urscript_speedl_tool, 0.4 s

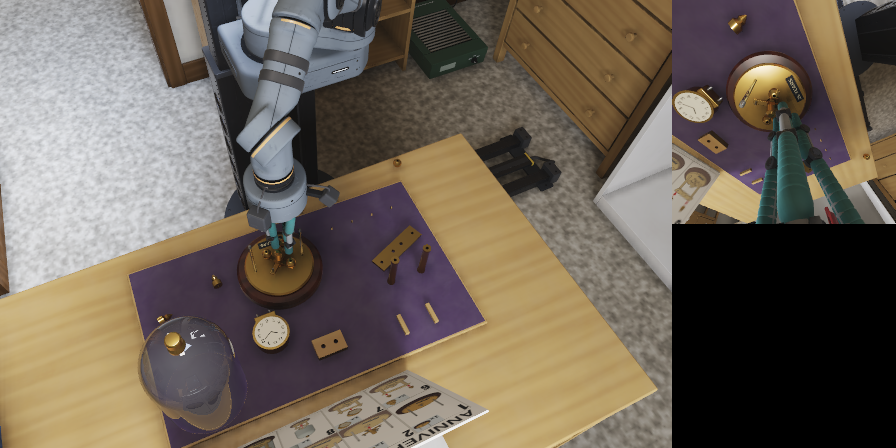R -94 894 539, 0 100 0, -60 0 80, 16. Base. Camera 975, 0 84 54, 100 0 0

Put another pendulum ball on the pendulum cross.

speedl(in_tool([0.001, 0.001, 0.023, 0.00, 0.00, 0.00]), a=5)
rq_move(254)
set_base([0.000, 0.000, 0.000])
